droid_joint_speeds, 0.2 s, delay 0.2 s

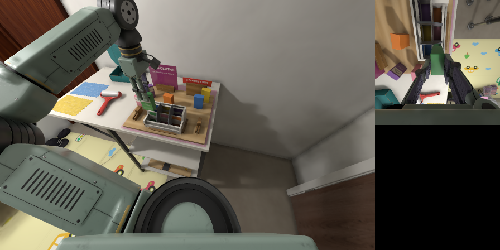R joints -77 109 69 101 66 106 73, 644 167 195, 0 0 -100, -97 26 0, 27. Torso joints 578. Base. Camera 232 0 502, 63 0 -78, 0 -100 0

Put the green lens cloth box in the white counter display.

[-0.04, -0.18, 0.18, 0.22, 0.19, -0.19, -0.07, 0.79, 0.000, 0.000, 0.000, 0.00]
